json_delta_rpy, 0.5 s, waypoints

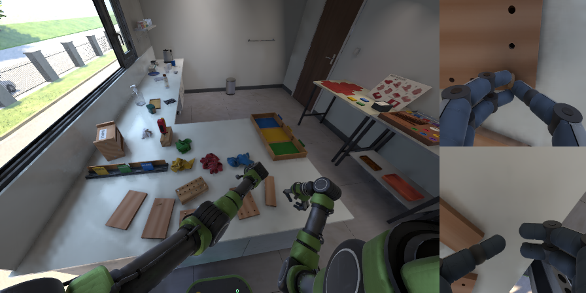R 434 -437 904, -3 -1 -100, -82 -58 3, 14, tips 0 -16 130, 12 15 130, -12 14 130. L 582 -227 865, -5 4 -100, 100 6 -5, 0, tips 0 7 146, 12 -10 147, -12 -5 146. Base. Head -6 43. Camera 116 -11 1665, 72 -7 -69, -10 -99 0

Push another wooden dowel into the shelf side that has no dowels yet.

{"right": {"position": {"x": 0.2, "y": -0.1, "z": -0.3}, "thumb": {"thumb_x": 0.0, "thumb_y": -0.1, "thumb_z": -0.1}, "index": {"index_x": 0.0, "index_y": 0.6, "index_z": 0.5}, "middle": {"middle_x": 0.0, "middle_y": -0.6, "middle_z": -0.5}}, "left": {"position": {"x": 0.3, "y": -0.2, "z": -1.1}, "grip": 0.06, "thumb": {"thumb_x": 0.0, "thumb_y": 6.1, "thumb_z": 0.1}, "index": {"index_x": 0.0, "index_y": -5.6, "index_z": 0.4}, "middle": {"middle_x": 0.0, "middle_y": -5.7, "middle_z": -0.1}}}
